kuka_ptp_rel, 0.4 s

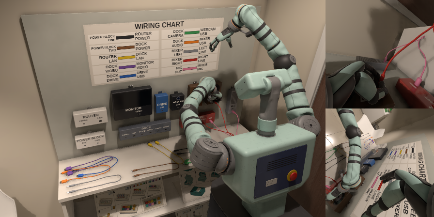R joints 142 43 -69 48 145 -117 -1, 533 -84 606, 44 -29 -85, 27 94 -18, 81, tips 13 -10 103, 18 89 104, 3 90 105. L joints 100 11 -55 46 104 -69 -33, 630 -149 234, 43 -3 -90, 7 100 0, 0, tips 17 -32 90, 16 -47 92, 6 -37 53. Torso joints 202. Base. Camera -502 631 921, 82 -31 -48, -35 -94 1

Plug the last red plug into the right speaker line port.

R: PTP_REL {A1 -0.20, A2 -0.28, A3 0.02, A4 -0.64, A5 -0.14, A6 0.04, A7 -0.45}
L: PTP_REL {A1 0.80, A2 -1.81, A3 1.05, A4 -4.88, A5 0.94, A6 -0.22, A7 -3.35}
